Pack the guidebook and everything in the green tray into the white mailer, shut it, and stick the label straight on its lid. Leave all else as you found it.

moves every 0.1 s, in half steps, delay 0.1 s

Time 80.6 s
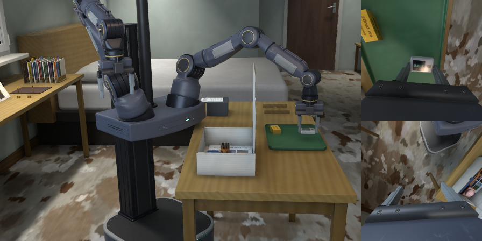C517 R439587627500600500590500544100e405508695 L629643686501600500597499478057e573548728

L472406521500488500500
L449426543500478500500
L428456558500470500500e448418540
L417482564500464500500e446426539
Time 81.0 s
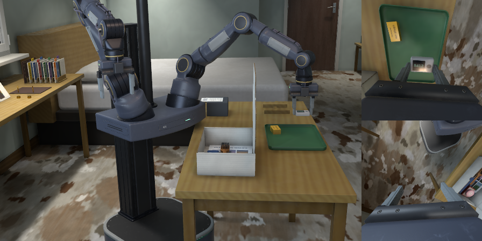C517 R439587627500600500590500544100e405508695 L622628692501600500599499489057e567536734

L409498563499462502500e448436540
L403500561499462502500
L401500552502462501500
L398498542502462501500
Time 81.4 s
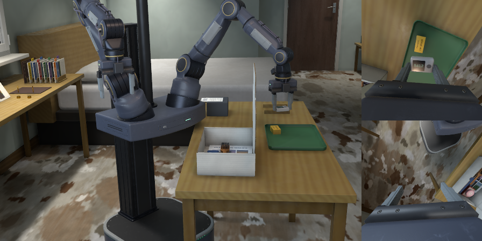C517 R439587627500600500590500544100e405508695 L602627704501600499599499517057e555521743

L392498531501462503500
L392498525499462502500
L390500519500462500500
L392498514502462501500
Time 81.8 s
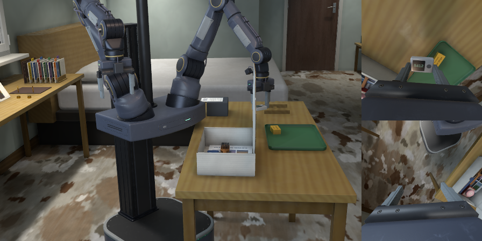C517 R439587627500600500590500544100e405508695 L576627711501600499588500547057e541511751

L396498503501462503500
L401498490499462502500
L412500468500462500500
L423500449500460500500
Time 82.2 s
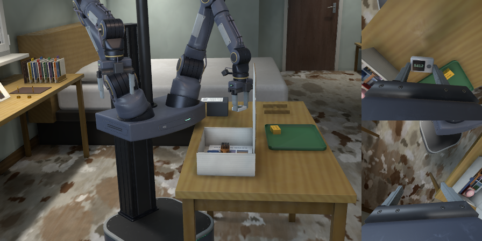C517 R439587627500600500590500544100e405508695 L558627710500600500575500566057e534508753

L431500428499460502500
L443498416499462502500
L448498407499462502500
L448498401500462500500e453516422
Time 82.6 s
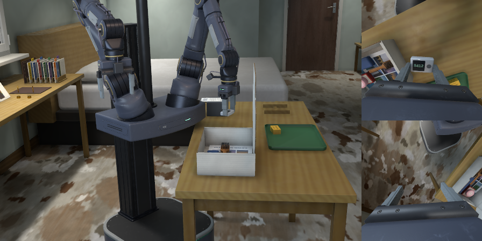C517 R439587627500600500590500544100e405508695 L545627694500600500553500585057e527508742

L449498399500462500500e450520423
L448500401499462502500e451524427
L452510407497464501500e456530430
L458526415498466499500
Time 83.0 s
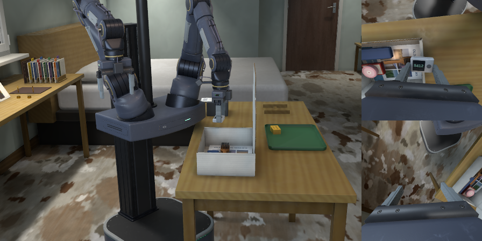C517 R439587627500600500590500544100e405508695 L532628669500600500524500597057e514514722

L473554447498480499500
L486582475497490501500
L499588497
L501582503
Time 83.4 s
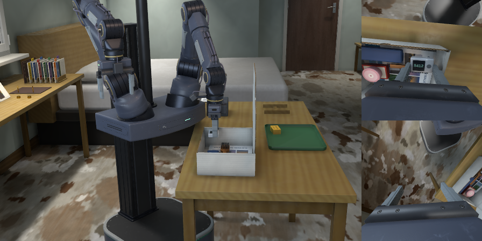C517 R438587627500600500590500544100e405508695 L528641662500600500513500599057e511521711

L501562503
L501544503
L501522503
L499506502500500500500
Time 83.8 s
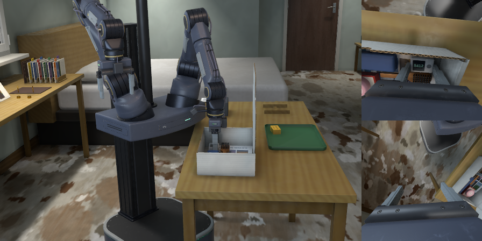C517 R438587627500600500590500544100e405508695 L529653662500600500514500599057e514529703

hold
hold
L501498503500500500509
hold
hold
